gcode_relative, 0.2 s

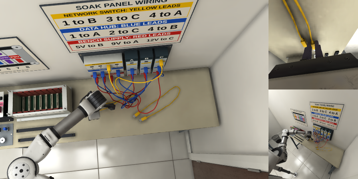R 727 -1 23, 2 30 -95, -100 3 -1, 12. Base. Camera 491 -165 1189, 24 -6 -97, -25 -97 0

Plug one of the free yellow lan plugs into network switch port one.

G91 G1 X-1.0 Y-3.8 Z19.3 A-0.6 B-4.2 C-4.7 S0.0
